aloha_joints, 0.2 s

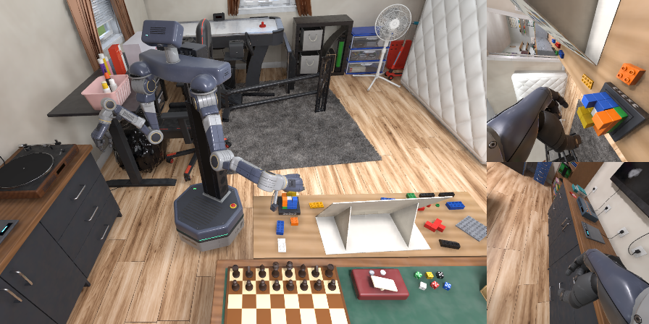R joints -6 12 34 131 11 -109 -23, 380 -281 162, 0 0 -100, 100 0 0, 16, tips 15 25 124, 15 69 125, 7 43 74, -10 40 66, -21 39 60. L joints 53 51 24 51 -73 -94 24, 138 702 119, -60 -33 -73, 47 -88 2, 40, tips 15 -9 124, 15 -85 125, 6 -44 74, -10 -40 66, -21 -39 60. Torso joints 560. Base. Camera 987 1027 1021, -64 -44 -64, -53 85 -5
[0.931, 0.895, 0.421, 0.887, -1.266, -1.645, 0.412, 0.42, 0.015, -0.009, 0.124, 0.015, -0.085, 0.125, 0.006, -0.044, 0.074, -0.010, -0.040, 0.066, -0.021, -0.039, 0.060, -0.105, 0.218, 0.587, 2.292, 0.184, -1.895, -0.395, 0.16, 0.015, 0.025, 0.124, 0.015, 0.069, 0.125, 0.007, 0.043, 0.074, -0.010, 0.040, 0.066, -0.021, 0.039, 0.060, 0.560, 0.000, 0.000, 0.000]

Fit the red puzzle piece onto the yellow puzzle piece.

[0.904, 0.853, 0.423, 0.982, -1.227, -1.616, 0.317, 0.54, 0.015, -0.001, 0.124, 0.015, -0.093, 0.125, 0.006, -0.044, 0.073, -0.010, -0.040, 0.065, -0.021, -0.039, 0.060, -0.105, 0.218, 0.587, 2.292, 0.185, -1.895, -0.396, 0.17, 0.015, 0.025, 0.124, 0.015, 0.069, 0.125, 0.007, 0.043, 0.075, -0.010, 0.040, 0.066, -0.021, 0.039, 0.060, 0.560, 0.000, 0.000, 0.000]
